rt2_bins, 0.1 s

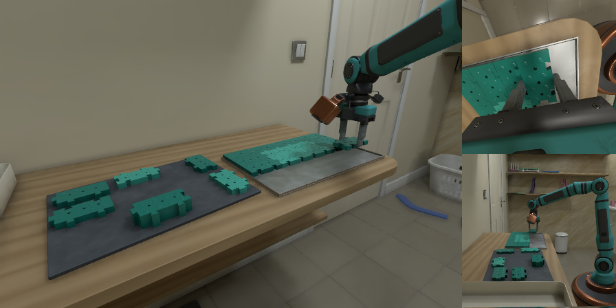R 606 -267 50, 0 0 -100, -100 6 0, 55. Camera 177 508 316, 77 -52 -36, -57 -82 -2

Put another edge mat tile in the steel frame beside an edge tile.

0 128 128 128 128 128 128 147
